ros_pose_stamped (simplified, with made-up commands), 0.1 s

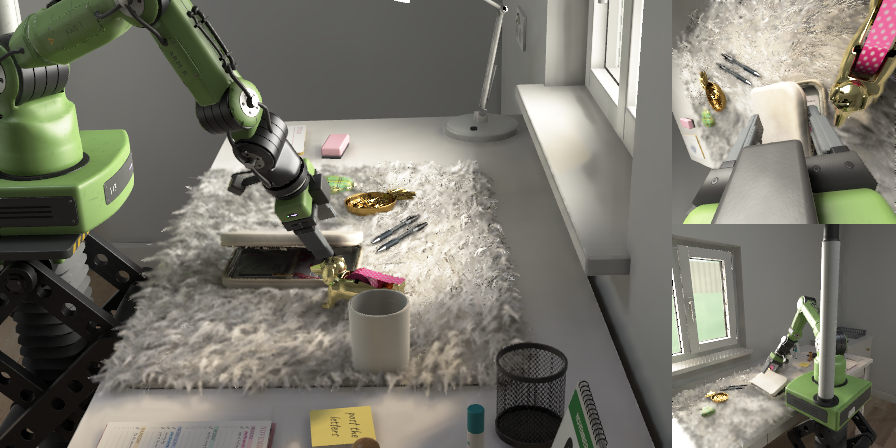R 468 -39 83, 32 46 -83, -2 -87 -49, 66. Camera 601 -1466 697, -7 92 -39, 100 6 -5
pose: {position: {x: 0.4684, y: -0.0394, z: 0.0834}, orientation: {x: -0.955, y: 0.050, z: -0.155, w: 0.247}}
gripper: {position: 0.0657}

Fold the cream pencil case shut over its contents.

pose: {position: {x: 0.4674, y: -0.0409, z: 0.0725}, orientation: {x: -0.963, y: 0.044, z: -0.158, w: 0.214}}
gripper: {position: 0.0656}
